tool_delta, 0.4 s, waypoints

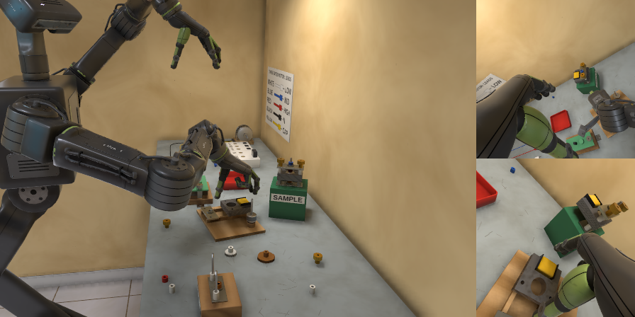R 3 449 1022, 1 100 1, 92 -1 38, 96, tips 16 -12 123, 24 103 125, 7 106 125, -10 40 66, -21 39 60. L -113 76 1026, 0 100 0, -96 0 -29, 96, tips 15 12 123, 21 -106 124, 4 -106 125, -13 -107 122, -28 -104 102. Base. Camera 530, 1 32 95, 100 -2 0

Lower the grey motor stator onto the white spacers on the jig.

R500502541501499502500t500503501i500500500m500497500r500500500l500500500 L500500500500500500500 B500500500
